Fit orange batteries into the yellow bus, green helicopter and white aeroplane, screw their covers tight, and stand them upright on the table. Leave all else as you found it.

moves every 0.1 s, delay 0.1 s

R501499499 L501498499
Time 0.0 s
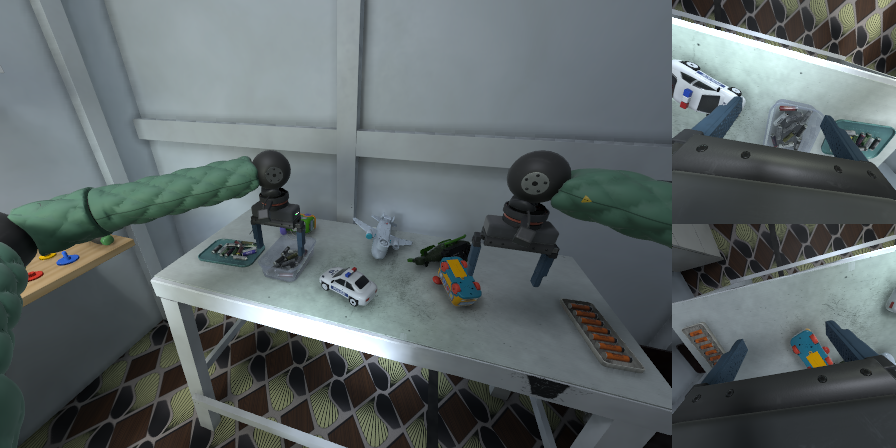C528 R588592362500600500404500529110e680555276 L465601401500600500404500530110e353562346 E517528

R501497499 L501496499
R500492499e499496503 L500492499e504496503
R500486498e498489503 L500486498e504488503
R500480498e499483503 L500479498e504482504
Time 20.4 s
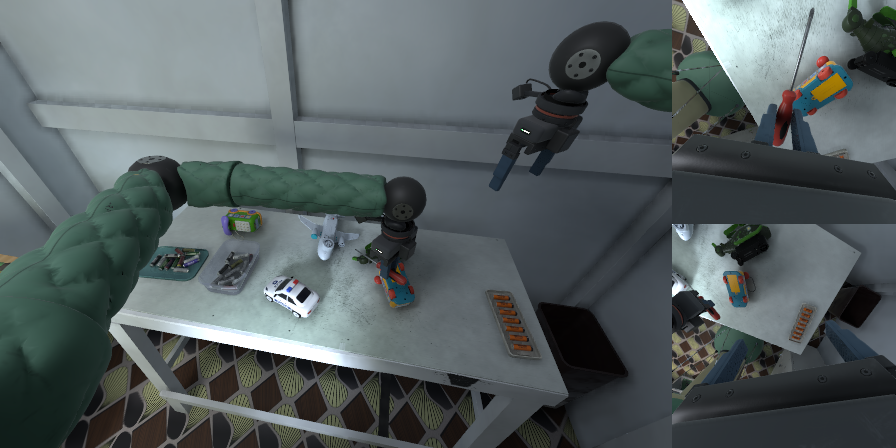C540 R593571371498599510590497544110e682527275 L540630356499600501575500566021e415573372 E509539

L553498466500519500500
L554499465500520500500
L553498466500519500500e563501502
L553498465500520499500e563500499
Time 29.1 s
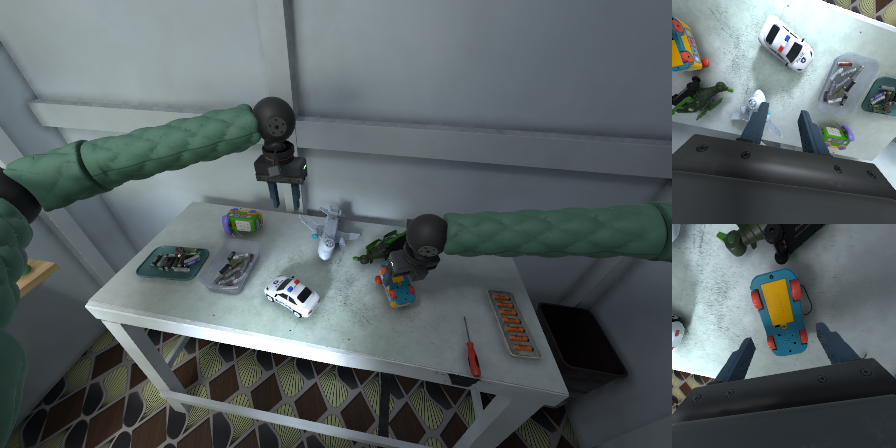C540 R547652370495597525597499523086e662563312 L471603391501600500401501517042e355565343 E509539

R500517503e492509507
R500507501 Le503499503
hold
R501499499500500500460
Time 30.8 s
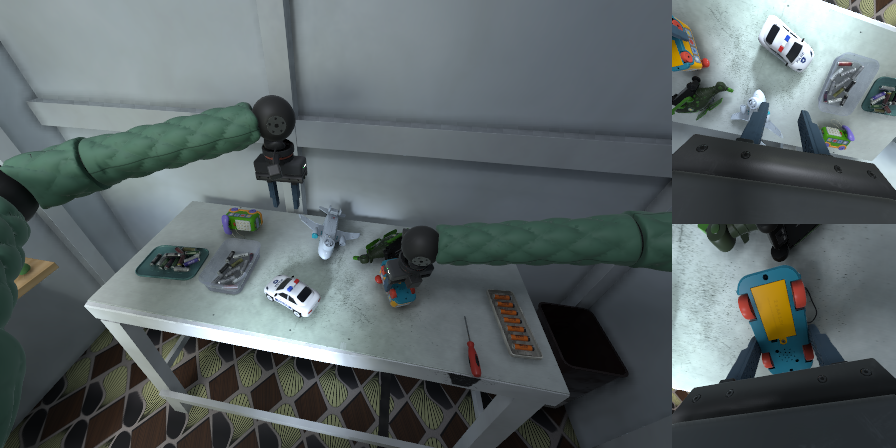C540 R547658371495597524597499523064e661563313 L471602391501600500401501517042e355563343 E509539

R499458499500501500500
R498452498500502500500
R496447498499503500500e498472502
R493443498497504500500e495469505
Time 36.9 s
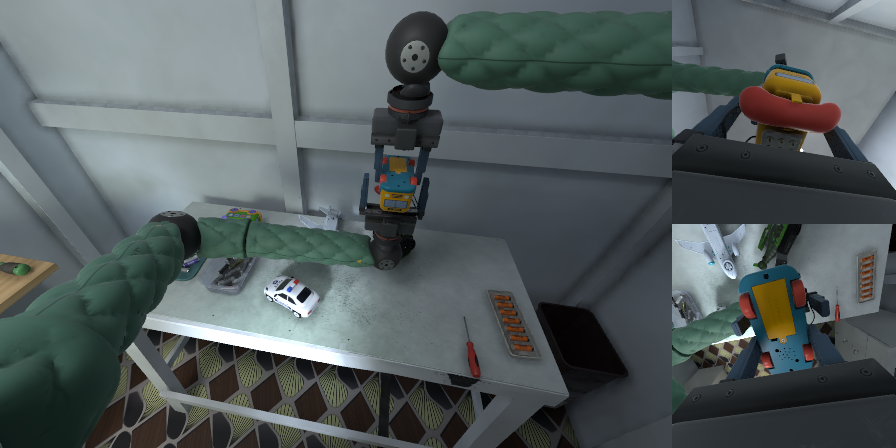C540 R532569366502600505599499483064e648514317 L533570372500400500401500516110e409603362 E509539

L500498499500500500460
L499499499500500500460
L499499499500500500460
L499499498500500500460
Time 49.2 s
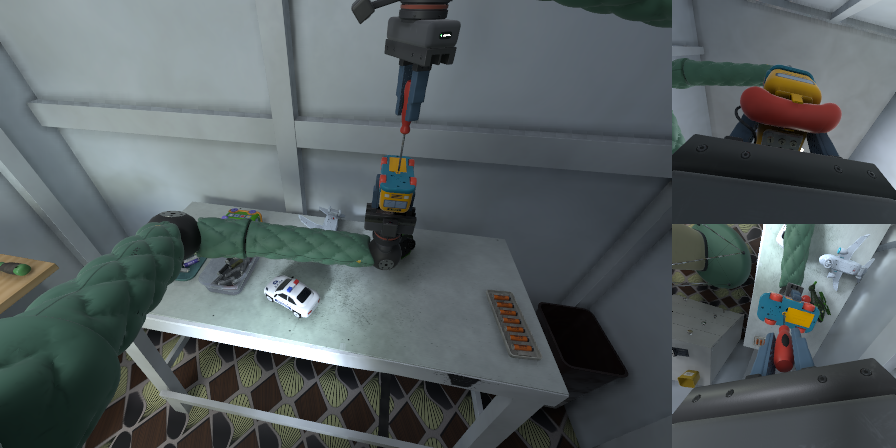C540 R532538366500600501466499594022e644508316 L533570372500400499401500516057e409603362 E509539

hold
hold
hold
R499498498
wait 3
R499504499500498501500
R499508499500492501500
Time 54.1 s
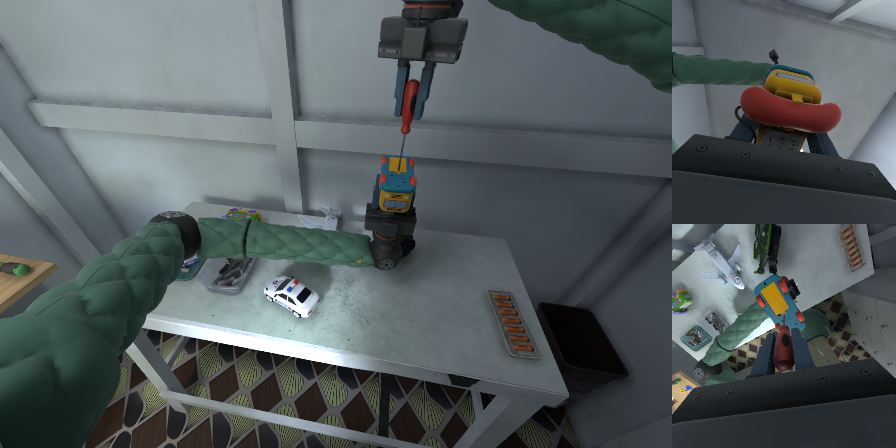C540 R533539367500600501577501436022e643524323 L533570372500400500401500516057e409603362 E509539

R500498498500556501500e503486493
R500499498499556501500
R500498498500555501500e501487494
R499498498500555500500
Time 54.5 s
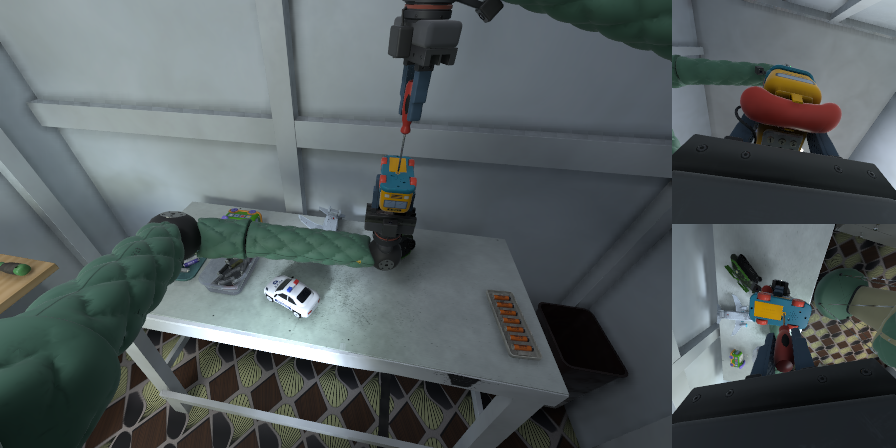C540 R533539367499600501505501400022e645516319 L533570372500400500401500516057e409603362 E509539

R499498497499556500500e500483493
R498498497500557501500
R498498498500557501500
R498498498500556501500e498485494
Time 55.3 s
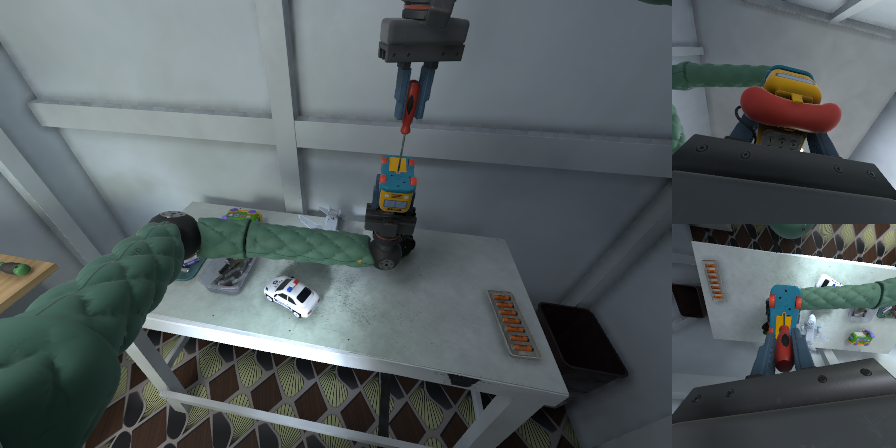C540 R532539366499600501400499506022e645499311 L533570372500400500401500516057e409603362 E509539

R498498499500559500500
R498497499500558500500
R498498499500558501500e493481493
R498499500500549501500
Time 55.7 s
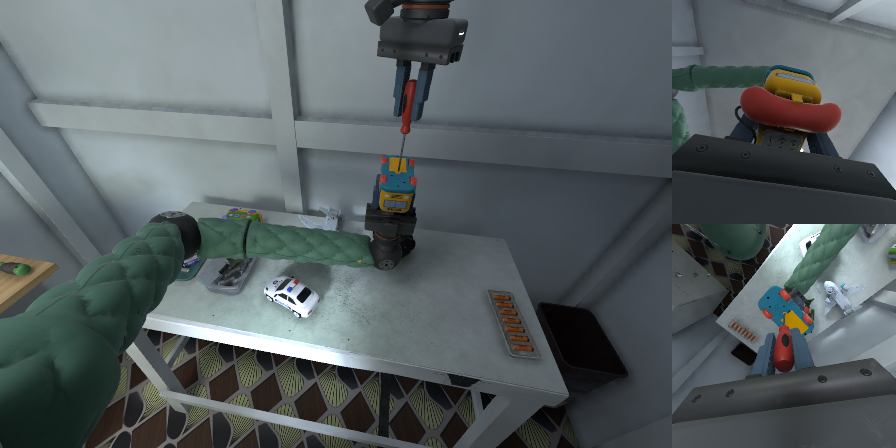C540 R532539366499600501441499581022e643489306 L533570372500400500401500516057e409603362 E509539

R499498499500530500500
R499498499500514500500
hold
hold
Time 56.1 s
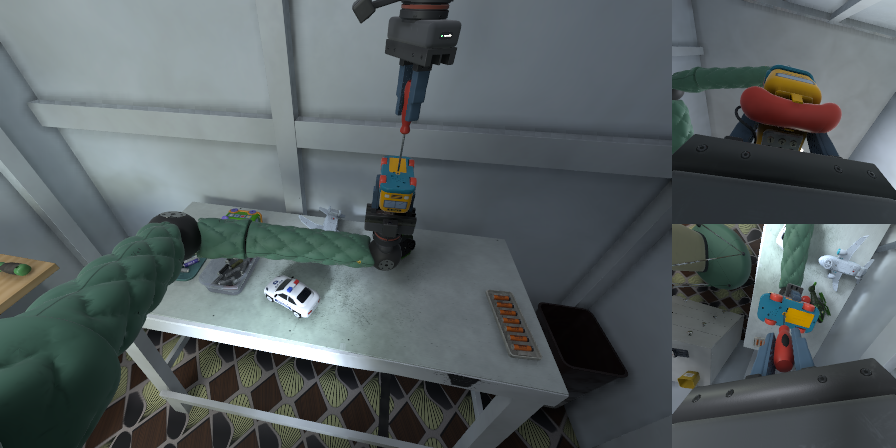C540 R532538366499600501467499594022e642486304 L533570372500400500401500516057e409603362 E509539

hold
R499499498
hold
hold
R499502499500497500500
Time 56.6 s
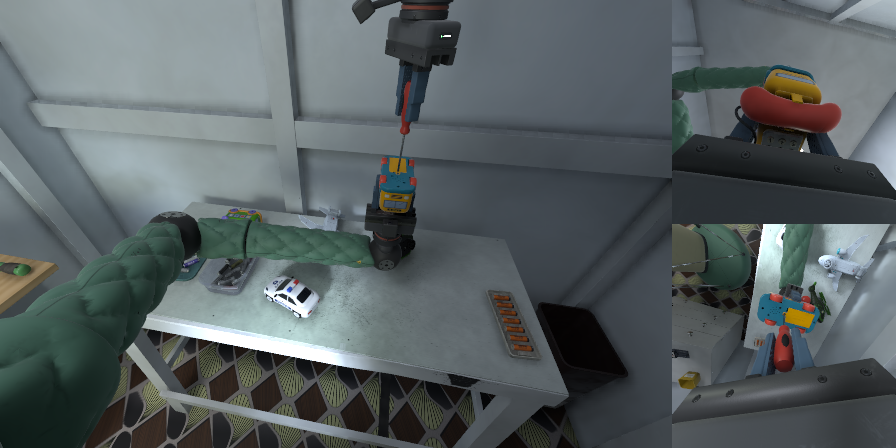C540 R532539366499600501466499594022e642486304 L533570372500400500401500516057e409603362 E509539

R499506499500491499500
R500505499500472499500e500516511
R500502498500452499500e503523514
R500501498500442500500
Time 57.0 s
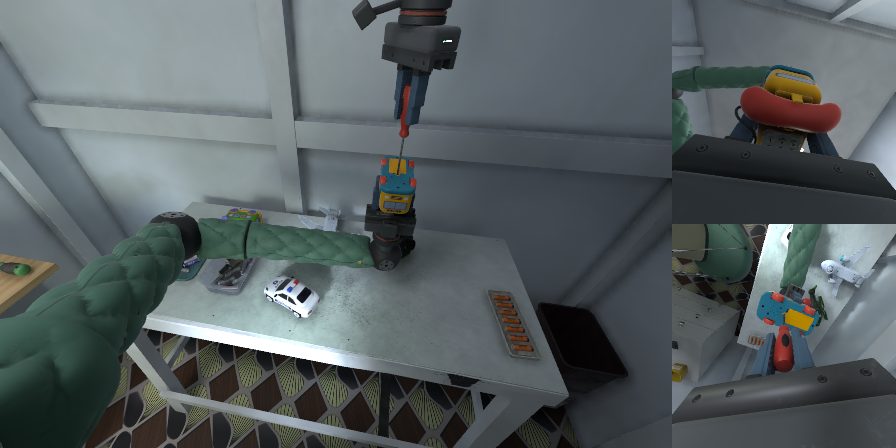C540 R532540366500600501441499580022e643490307 L533571372500400499401500516057e410603362 E509539

R500501498500441500500e504528516
R501501498500442500500
R500500498500444500500
R500501499500443500500e501527515
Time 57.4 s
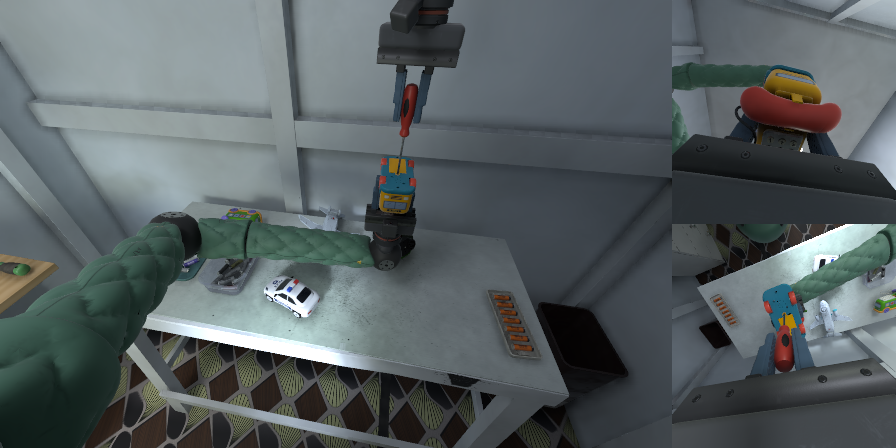C540 R532540366500600501400500507022e645500312 L533571372500400499401500516057e409603362 E509539

R500501499500444499500
R500501499500443500500e500526514
R500501499500444500500
R500501500500443500500e499526513
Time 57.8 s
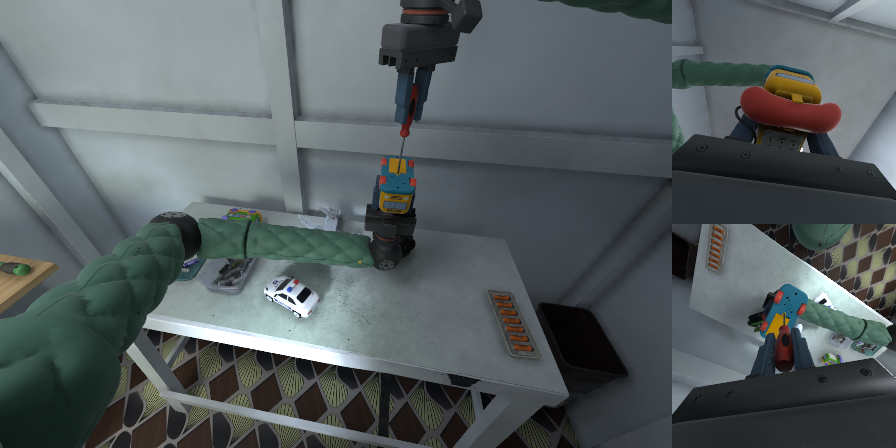C540 R533540366500600501428500431022e646509316 L533571372500400499401500516057e409603362 E509539

R500501500500443500500
R499501500500444500500e497524512
R499501499501445499500
R498501499501443499500
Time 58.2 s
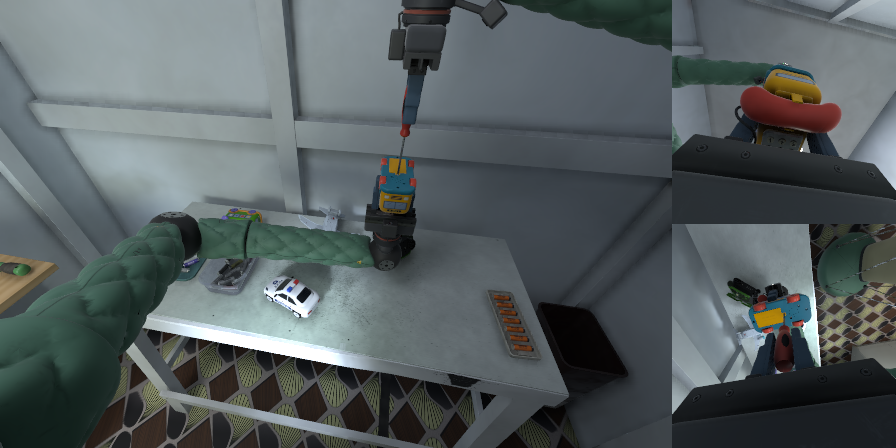C540 R533540367500600500502500400022e645517320 L533571372500400499401500516057e409603362 E509539

R498501499500443500500e496525512
R499501500500444500500
R499501500500443500500e495521510
R498501499500443499500
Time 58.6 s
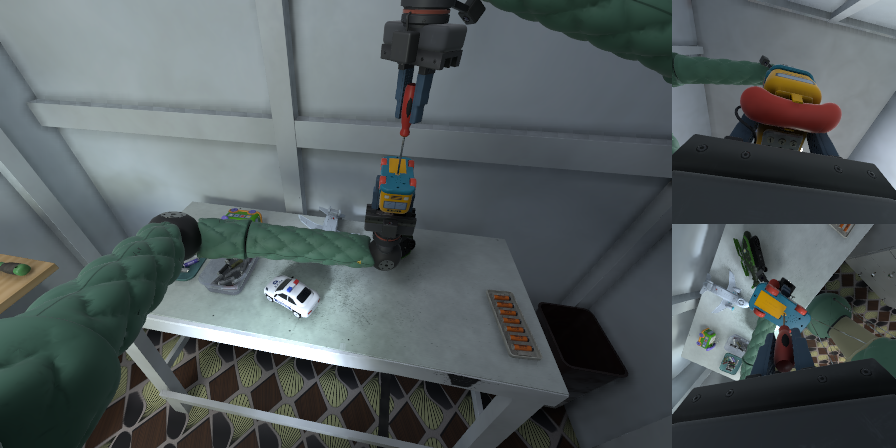C540 R533540367499600501576501435022e643525324 L533571372500400499401500516057e409603362 E509539

R498501499500443499500
R498501499500444499500e494522510
R498501498500444500500
R498501498500449500500
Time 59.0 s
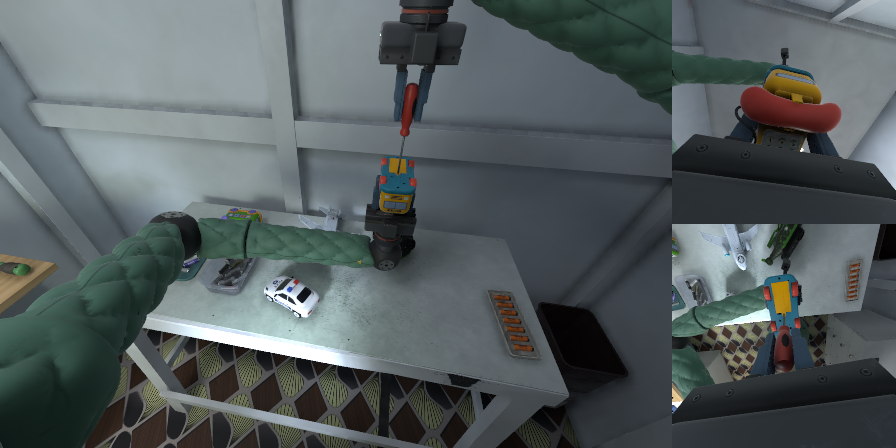C540 R532540367500600501599500514022e641532327 L533571372500400499401500516057e409603362 E509539

R499501498500469500500
hold
R499501498500498500500
hold
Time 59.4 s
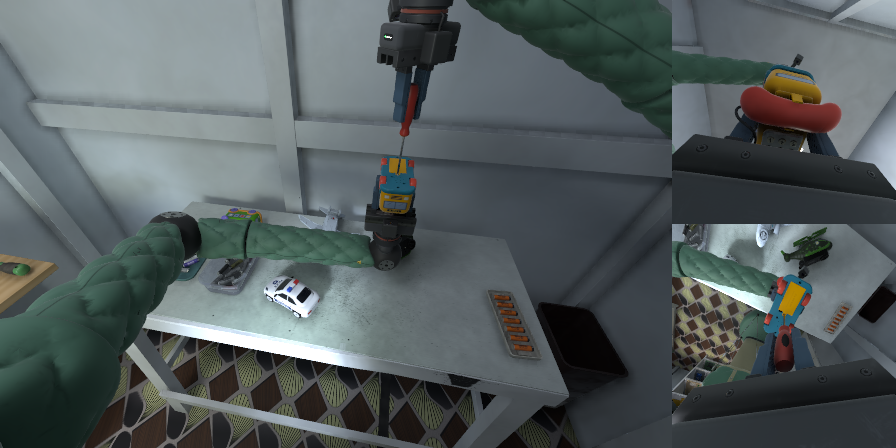C540 R532540367499600501587500549022e640535328 L533571372500400499401500516057e409603362 E509539

R499500498e500501500
R499497499e501494498
R500493498500504500500e503486495
R500494498500518500500e505481492
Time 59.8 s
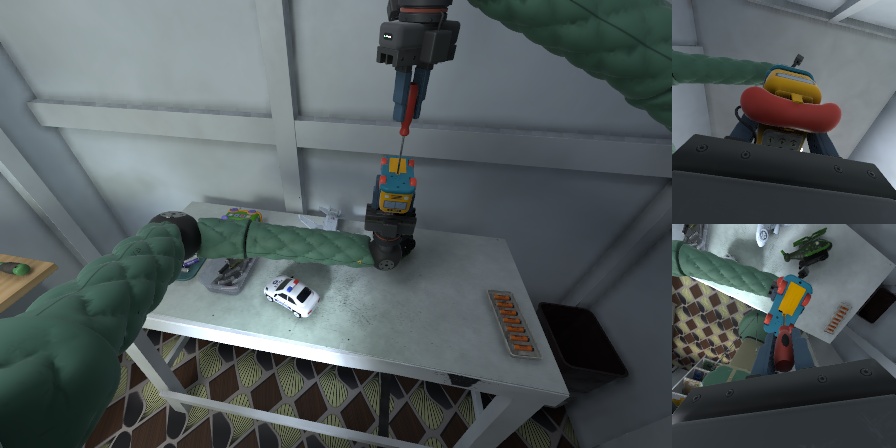C540 R532539367500600501587500549022e641530327 L533570372500400500401500516057e409603362 E509539

R500496498500533500500e504483493
R500498499500541501500e504489494
R500498499500547501500
R500499499500553500500
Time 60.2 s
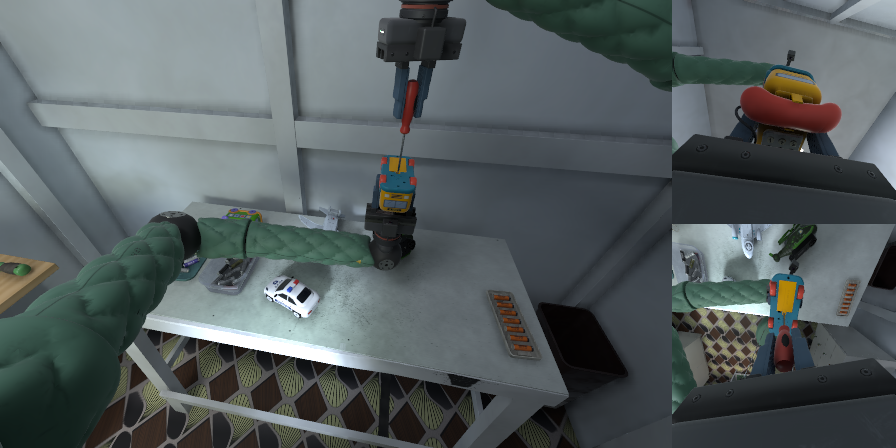C540 R532538367499600501600501500022e643523323 L533570372500400500401500516057e409603362 E509539

R501498499500555500500e502486494
R500498498500555500500
R500497497500555500500e502485493
R499498497500555501500
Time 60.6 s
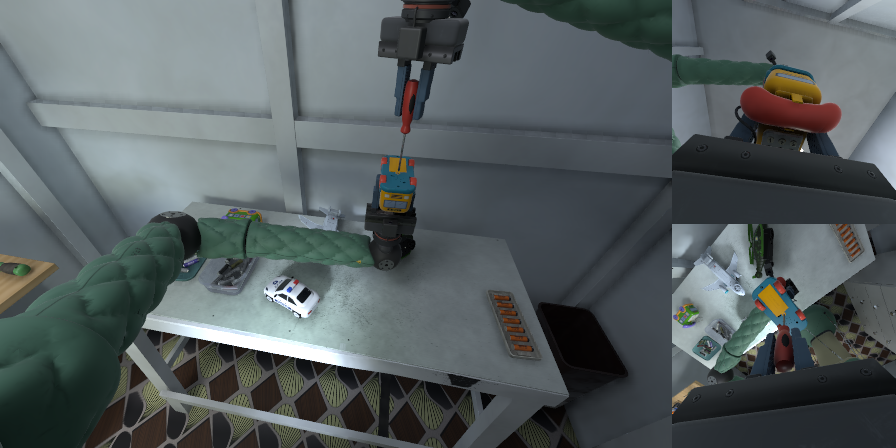C540 R533539367500600501568500427022e644515319 L533570372500400500401500516057e409603362 E509539

R500498498500555501500e501486493
R500499498500556500500
R499498498500555500500e499484493
R498498498500555501500
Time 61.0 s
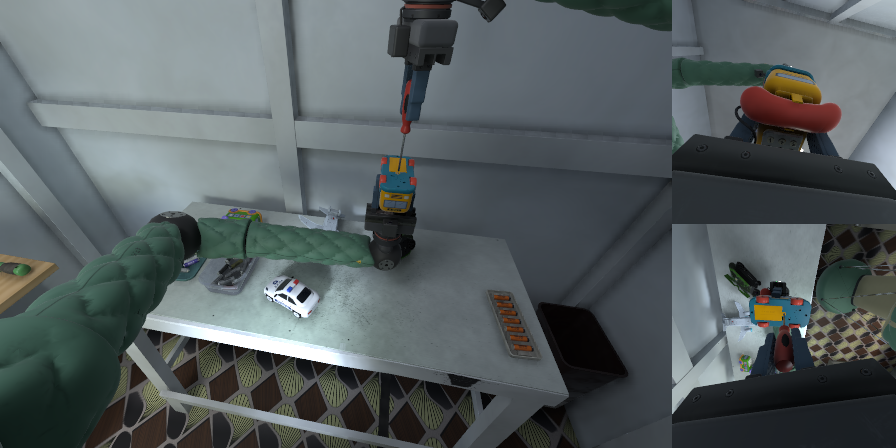C540 R533538366500600501492501400022e645506315 L533570372500400500401500516057e409603362 E509539

R499498498500555501500e498484493
R499498497500556500500
R498498498500556500500e496482493
R498499498500558501500
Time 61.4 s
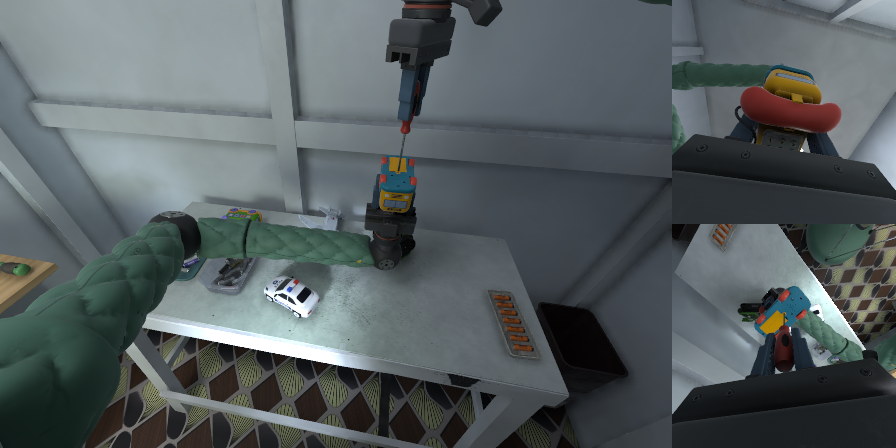C540 R533538366500600501420500440022e644497310 L533570372500400500401500516057e409603362 E509539

R498498498500558501500e495482493
R498498499500558500500
R498498499500558500500e492479492
R498499499500558501500
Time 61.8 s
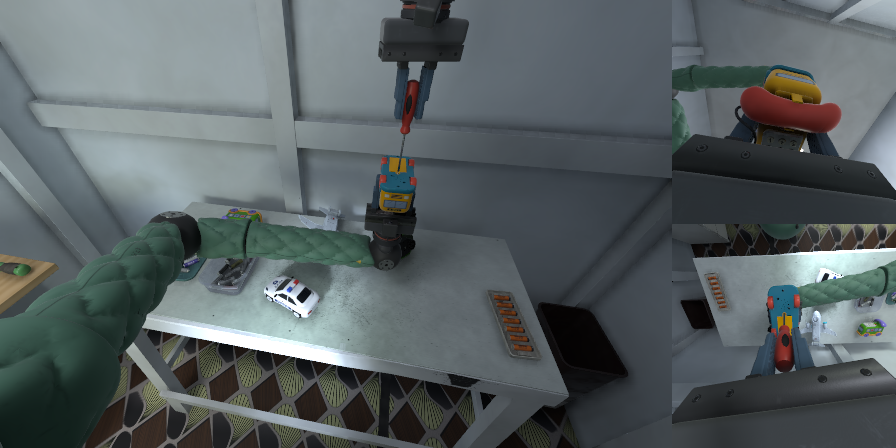C540 R532539366500600500402500522022e643487305 L533570372500400500401500516057e409603362 E509539

R498498499500559501500e490479491
R498498500500559500500
R498498499500546500500
R499498499500526500500e496499503
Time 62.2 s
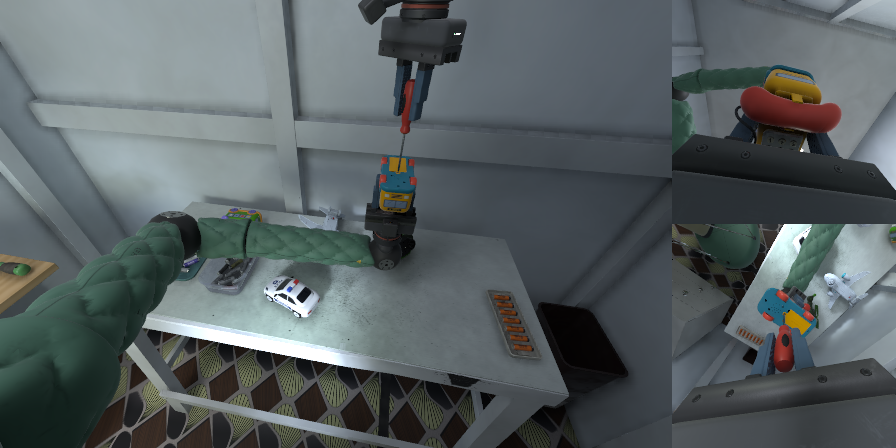C540 R532538366500600500452500588022e639478300 L533570372500400500401500516057e409603362 E509539

R500499499500511500500
hold
hold
hold
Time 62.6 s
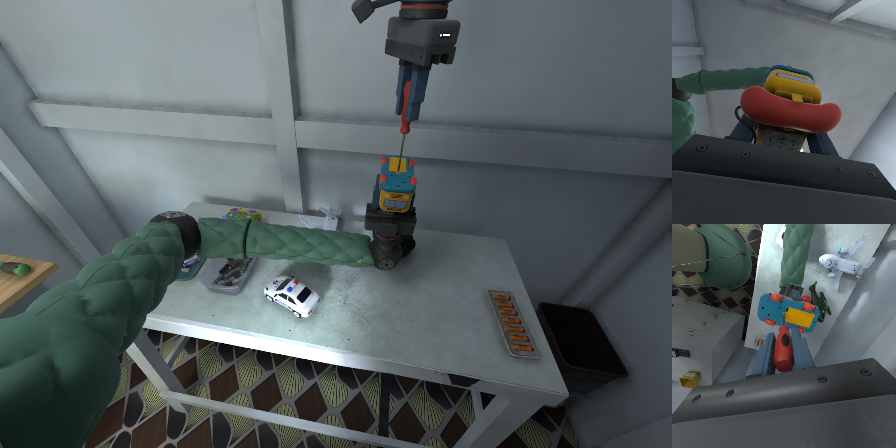C540 R532538366500600500467500594022e639478300 L533570372500400500401500516057e409603362 E509539

hold
R499502498501497500500
R499505499501490500500
R499504499500471500500
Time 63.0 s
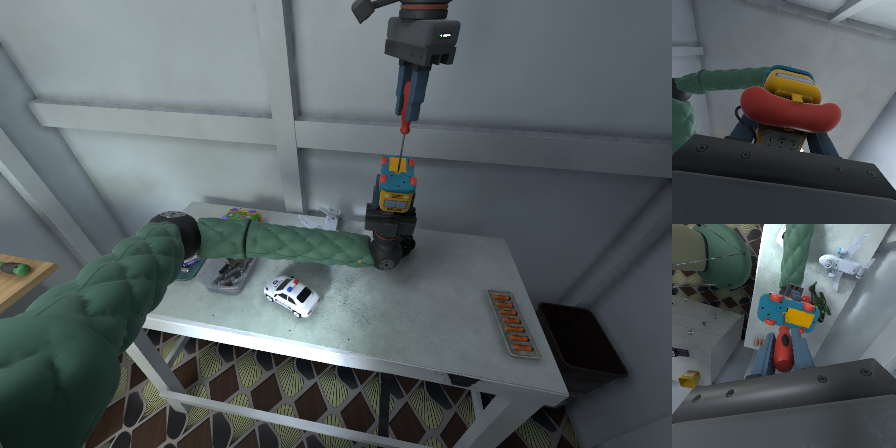C540 R532539366500600501463499593022e640479301 L533570372500400500401500516057e409603362 E509539

R500502499500452499500
R500501498500443500500e507531519
R500501498500441500500
R500501498500441500500e505530518
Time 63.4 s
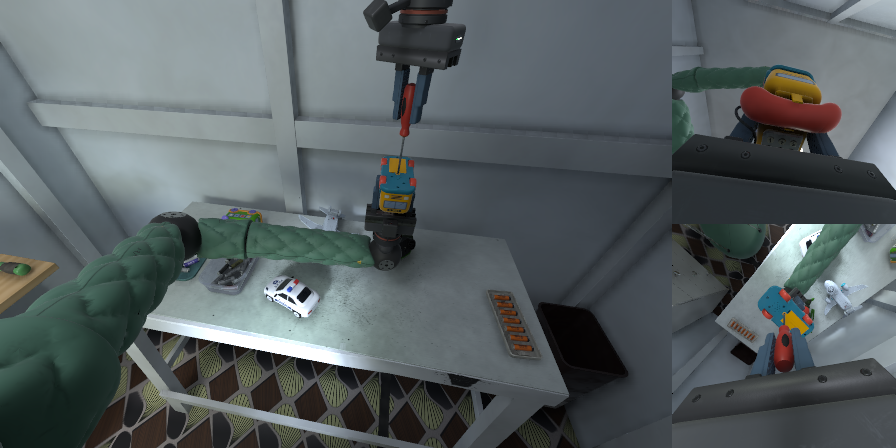C540 R532540366500600501412499548022e643489306 L533571372500400499401500516057e409603362 E509539

R500501498500441499500
R500501498500443499500e503528516
R500501499500443499500
R500501500500444500500e501526514
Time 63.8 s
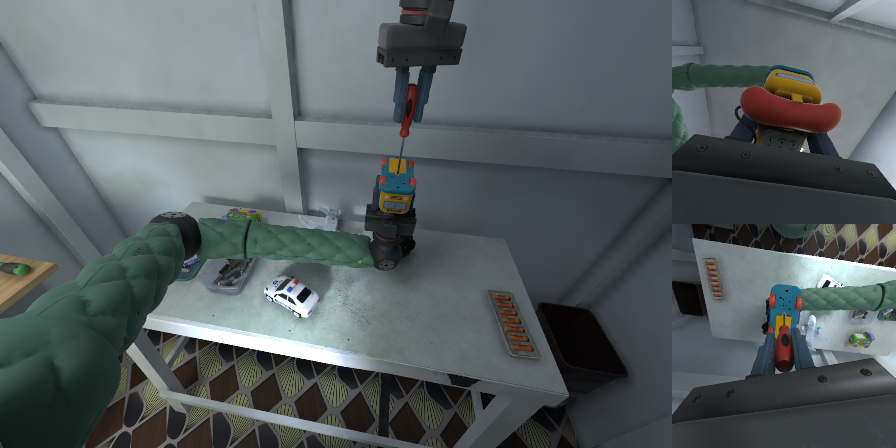C540 R532540366500600501407501464022e645499311 L533571372500400499401500516057e409603362 E509539

R500500500500444499500
R500500500500445499500e499525514
R500500500500444499500
R499500500500444499500e500525513
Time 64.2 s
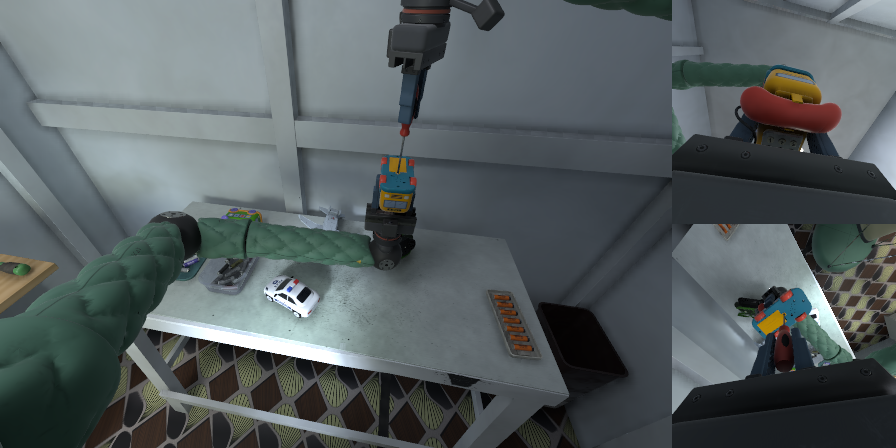C540 R533540366500600501465501406022e645508316 L533570372500400500401500516057e409603362 E509539

R499500500500444499500
R499500500500443499500e497523513
R499501500500443499500
R498500500500445499500e497522511
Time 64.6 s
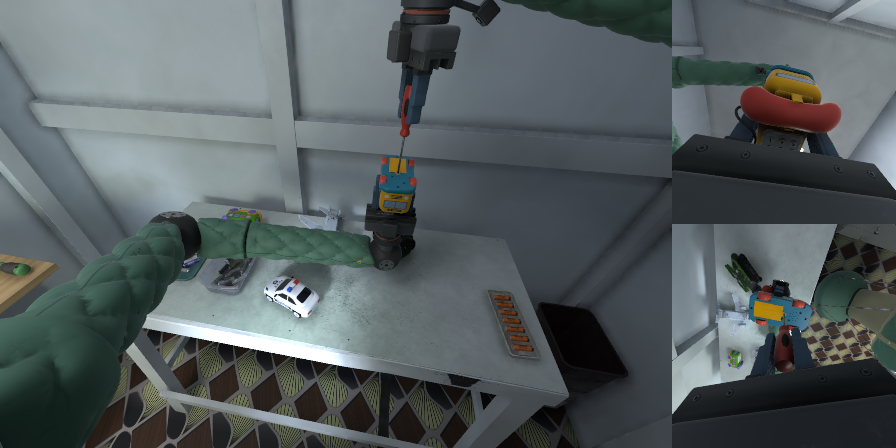C540 R533540367500600501546501411022e645516320 L533571372500400500401500516057e409603362 E509539

R498500499500444499500
R498500499500444499500e495521511
R498500499500443499500
R498500499500444500500
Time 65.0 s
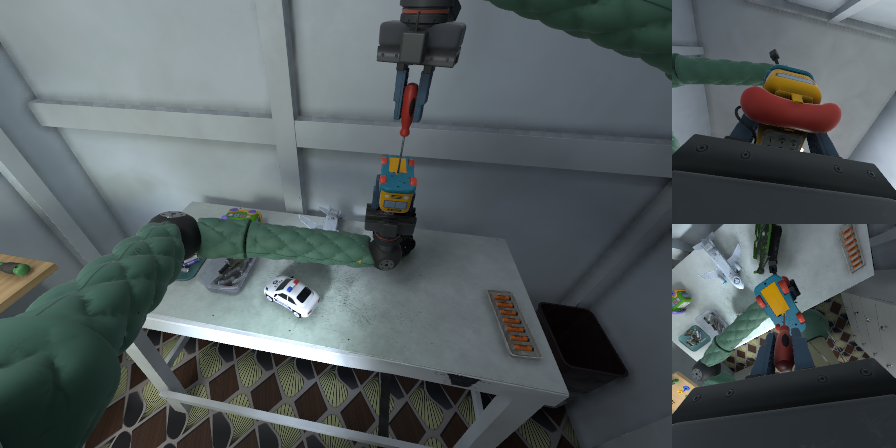C540 R532540367500600501596500474022e643523323 L533570372500400499401500516057e409603362 E509539

R498500499500443500500e495523510
R498499499500450499500
R498495498500470499500e497502503
R498493498500495500500e501486496
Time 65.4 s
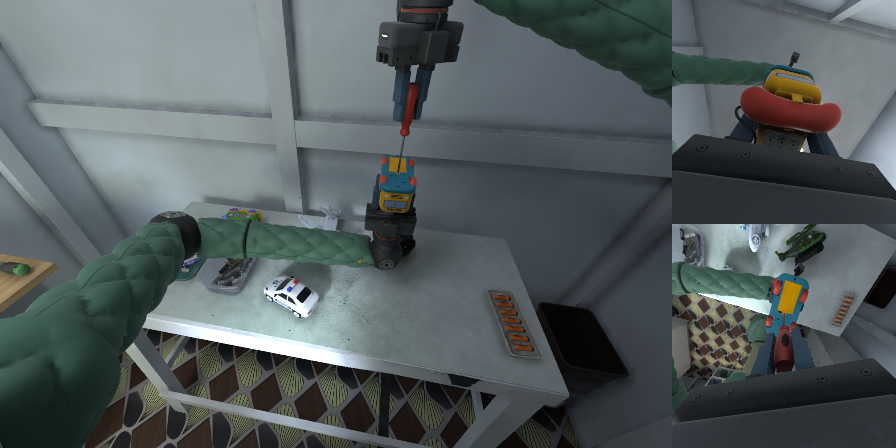C540 R532539367500600501588500547022e642527326 L533570372500400500401500516057e409603362 E509539

R499494498501519501500e504482492
R500496499501534501500e503485493
R501498499500542500500e502489495
R501498500499549500500
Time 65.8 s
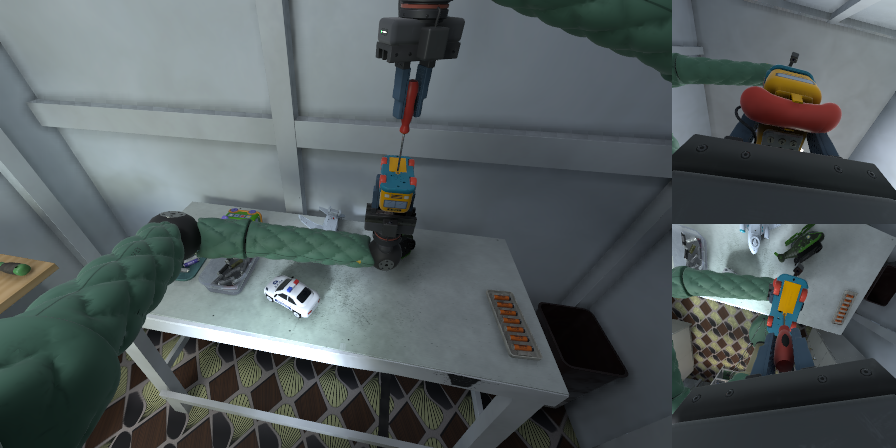C540 R532538367500600501599500516022e644519322 L533570372500400500401500516057e409603362 E509539

R501499499500553501500e502489494
R500499498500555501500e502485492
R500497497500555500500
R500497498500556500500e500485494
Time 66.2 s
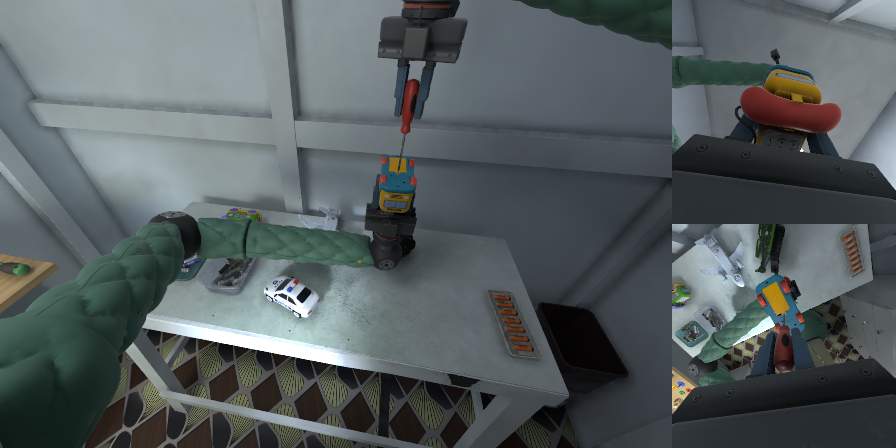C540 R533538367500600501581501441022e645511318 L533570372500400500401500516057e409603362 E509539

R499498498500555501500
R499499497500555501500e499485493
R500499498500556500500
R500498498500557500500e498483492
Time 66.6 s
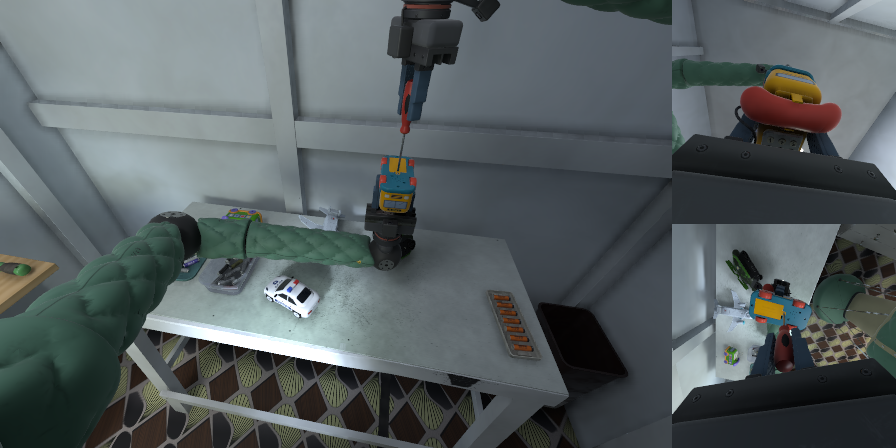C540 R533538367500600501511501401022e645503313 L533570372500400500401500516057e409603362 E509539

R499498497500555501500
R498498497500557501500e497482492
R498498498500558501500
R498498498500558500500e494480492
